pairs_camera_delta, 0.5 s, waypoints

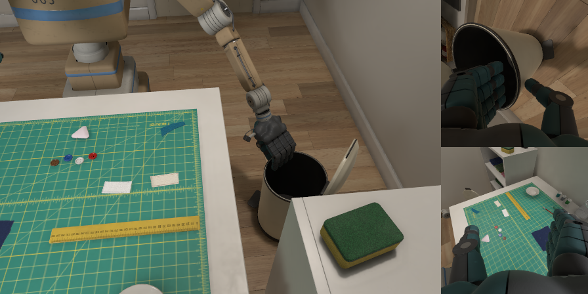R -501 -118 620, 75 63 20, -43 69 -58, 156, tips 0 -96 181, 43 93 184, 14 93 184, -14 93 184, -43 93 184. L 222 41 1378, 30 85 44, -57 -21 80, 45, tips 0 37 180, 43 -34 184, 14 -34 184, -14 -34 184, -43 -34 184. Camera 1423, -1 -65 -76

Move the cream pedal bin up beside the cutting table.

R: position x=+0 y=+0 z=+0 thumb thumb_x=+0 thumb_y=+0 thumb_z=+0 index index_x=+0 index_y=+0 index_z=+0 middle middle_x=+0 middle_y=+0 middle_z=+0 ring ring_x=+0 ring_y=+0 ring_z=+0 little little_x=+0 little_y=+0 little_z=+0 | L: position x=+2 y=+28 z=+30 rotation rx=+0.1 ry=+0.0 rz=-0.2 grip=+1 thumb thumb_x=+0 thumb_y=+1 thumb_z=+0 index index_x=+0 index_y=-1 index_z=+0 middle middle_x=+0 middle_y=-1 middle_z=+0 ring ring_x=+0 ring_y=-1 ring_z=+0 little little_x=+0 little_y=-1 little_z=+0
